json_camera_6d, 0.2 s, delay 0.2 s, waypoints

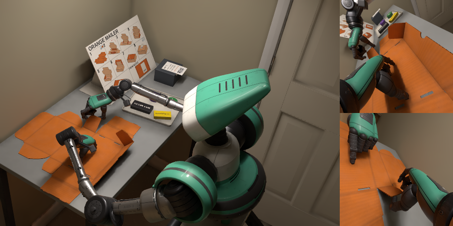R -347 31 1972, -36 77 52, -85 -6 -52, 27, tips 16 18 106, 16 76 108, 6 44 74, -10 40 66, -21 39 59. L -340 183 1831, -12 76 64, -46 53 -71, 67, tips 19 10 123, 14 -101 124, 6 -44 73, -10 -41 65, -21 -40 58. Base. Camera 2158, 12 -76 -64
{"right": {"position": [-0.347, 0.031, 1.972], "rotation": [0.370, 0.632, -0.681, -0.854, -0.056, -0.516], "gripper": 0.027, "thumb": [0.016, 0.018, 0.106], "index": [0.016, 0.076, 0.108], "middle": [0.006, 0.044, 0.074], "ring": [-0.010, 0.040, 0.066], "little": [-0.021, 0.039, 0.059]}, "left": {"position": [-0.340, 0.183, 1.831], "rotation": [0.881, 0.376, -0.287, -0.459, 0.531, -0.713], "gripper": 0.067, "thumb": [0.019, 0.010, 0.123], "index": [0.014, -0.101, 0.124], "middle": [0.006, -0.044, 0.073], "ring": [-0.010, -0.041, 0.065], "little": [-0.021, -0.040, 0.058]}, "base": [0.000, 0.000, 0.000]}

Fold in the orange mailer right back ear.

{"right": {"position": [-0.369, 0.052, 1.920], "rotation": [0.541, 0.586, -0.602, -0.697, -0.087, -0.711], "gripper": 0.028, "thumb": [0.016, 0.018, 0.106], "index": [0.016, 0.076, 0.108], "middle": [0.006, 0.044, 0.075], "ring": [-0.010, 0.040, 0.066], "little": [-0.022, 0.039, 0.060]}, "left": {"position": [-0.344, 0.199, 1.840], "rotation": [0.877, 0.373, -0.301, -0.468, 0.531, -0.706], "gripper": 0.051, "thumb": [0.015, 0.003, 0.124], "index": [0.015, -0.096, 0.126], "middle": [0.006, -0.044, 0.073], "ring": [-0.010, -0.041, 0.065], "little": [-0.021, -0.039, 0.058]}, "base": [0.000, 0.000, 0.000]}
